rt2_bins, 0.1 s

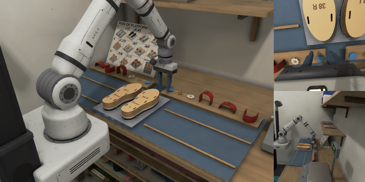R 598 -60 838, -3 0 -100, 6 100 0, 42. Base. Camera -320 -633 1390, 68 56 -48, 62 -78 -3

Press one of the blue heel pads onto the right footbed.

0 139 127 123 128 128 128 158 128 128 128
